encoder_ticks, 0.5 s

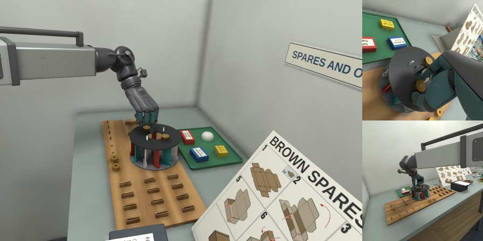R joints -13 86 169 -37 -82 86, 731 51 958, -1 0 -100, 36 -93 0, 13, tips 15 24 122, 15 70 123, 6 36 87, -9 31 78, -18 32 70. Torso joints 705. Base. Camera 439 -605 1335, 49 76 -43, 86 -50 9
1897,3025,169,1628,1111,3029,13,15,24,122,15,70,123,6,36,87,-9,31,78,-18,32,70,705,0,0,2048

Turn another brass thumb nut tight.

1973,3020,97,1852,1455,2389,0,15,33,120,16,62,122,6,35,85,-9,31,76,-17,32,69,705,0,0,2048
